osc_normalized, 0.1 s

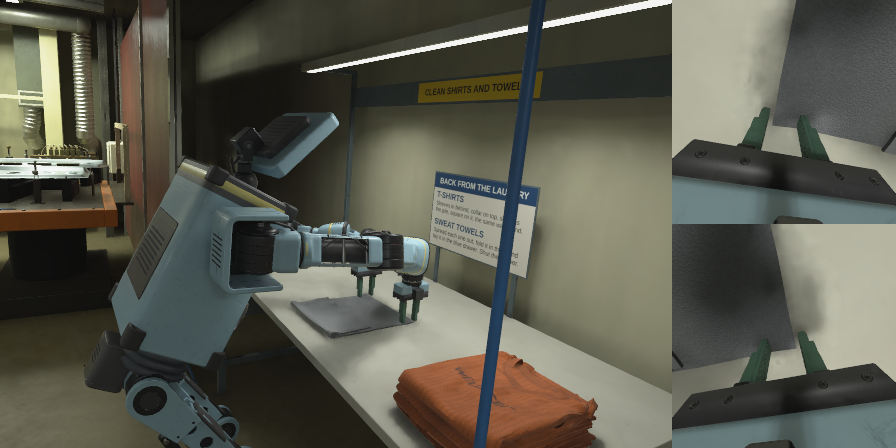R 641 -118 815, 0 1 -100, 100 0 0, 39. L 640 135 816, 2 0 -100, -100 0 -2, 39. Base. Camera -308 -1213 1404, 50 84 -20, 86 -50 6

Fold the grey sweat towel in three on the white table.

[0.000, 0.000, 0.000, 0.000, 0.000, 0.000, 0.29, 0.000, 0.000, 0.000, 0.000, 0.000, 0.000, 0.28, 0.000, 0.000, 0.000]
